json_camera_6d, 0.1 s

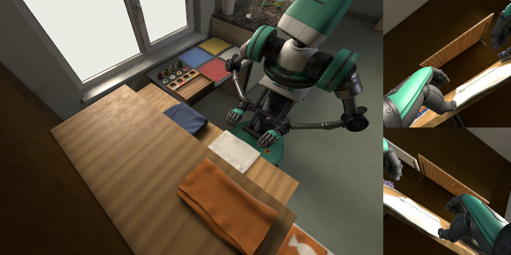R 260 -8 1094, -47 88 -3, -33 -20 -92, 50, tips 15 14 124, 21 79 126, 4 79 125, -12 79 122, -27 81 109. L 399 101 1011, -67 73 9, 41 27 87, 50, tips 15 -14 124, 21 -79 125, 4 -79 125, -13 -80 122, -27 -81 109. Base. Camera 949, -6 -58 -81
{"right": {"position": [0.260, -0.008, 1.094], "rotation": [0.818, 0.425, -0.387, -0.330, -0.204, -0.922], "gripper": 0.050, "thumb": [0.015, 0.014, 0.124], "index": [0.021, 0.079, 0.126], "middle": [0.004, 0.079, 0.125], "ring": [-0.012, 0.079, 0.122], "little": [-0.027, 0.081, 0.109]}, "left": {"position": [0.399, 0.101, 1.011], "rotation": [-0.613, -0.626, 0.482, 0.412, 0.267, 0.871], "gripper": 0.050, "thumb": [0.015, -0.014, 0.124], "index": [0.021, -0.079, 0.125], "middle": [0.004, -0.079, 0.125], "ring": [-0.013, -0.080, 0.122], "little": [-0.027, -0.081, 0.109]}, "base": [0.000, 0.000, 0.000]}

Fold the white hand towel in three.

{"right": {"position": [0.269, -0.005, 1.114], "rotation": [0.819, 0.430, -0.380, -0.311, -0.224, -0.924], "gripper": 0.050, "thumb": [0.015, 0.014, 0.124], "index": [0.021, 0.079, 0.126], "middle": [0.004, 0.079, 0.125], "ring": [-0.012, 0.080, 0.122], "little": [-0.027, 0.082, 0.109]}, "left": {"position": [0.408, 0.104, 1.031], "rotation": [-0.613, -0.621, 0.489, 0.396, 0.294, 0.870], "gripper": 0.050, "thumb": [0.015, -0.015, 0.124], "index": [0.021, -0.079, 0.125], "middle": [0.004, -0.079, 0.125], "ring": [-0.013, -0.079, 0.122], "little": [-0.027, -0.082, 0.109]}, "base": [0.000, 0.000, 0.000]}
